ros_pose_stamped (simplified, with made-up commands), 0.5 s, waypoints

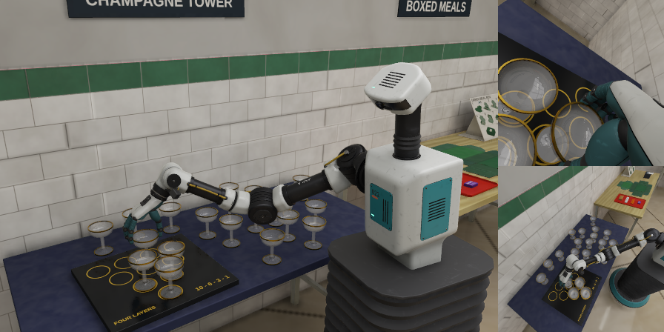R 628 -489 143, 0 0 -100, 100 3 0, 79, tips 15 1 124, 21 95 126, 4 95 125, -13 91 122, -28 91 109. Base. Camera 819 786 825, -38 -86 -33, -92 40 0
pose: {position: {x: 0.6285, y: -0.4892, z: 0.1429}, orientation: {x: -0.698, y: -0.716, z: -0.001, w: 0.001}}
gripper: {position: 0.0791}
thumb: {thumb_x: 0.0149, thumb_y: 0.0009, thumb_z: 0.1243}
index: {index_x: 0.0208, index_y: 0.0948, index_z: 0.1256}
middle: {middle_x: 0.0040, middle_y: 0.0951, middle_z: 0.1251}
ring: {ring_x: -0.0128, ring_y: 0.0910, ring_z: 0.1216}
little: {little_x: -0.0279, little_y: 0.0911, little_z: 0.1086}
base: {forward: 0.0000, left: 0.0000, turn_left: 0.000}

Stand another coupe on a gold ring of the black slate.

pose: {position: {x: 0.6288, y: -0.4860, z: 0.1223}, orientation: {x: -0.696, y: -0.718, z: -0.002, w: 0.001}}
gripper: {position: 0.0654}
thumb: {thumb_x: 0.0149, thumb_y: 0.0019, thumb_z: 0.1243}
index: {index_x: 0.0208, index_y: 0.0938, index_z: 0.1256}
middle: {middle_x: 0.0039, middle_y: 0.0941, middle_z: 0.1251}
ring: {ring_x: -0.0128, ring_y: 0.0910, ring_z: 0.1226}
little: {little_x: -0.0278, little_y: 0.0911, little_z: 0.1089}
base: {forward: -0.0001, left: -0.0001, turn_left: 0.000}
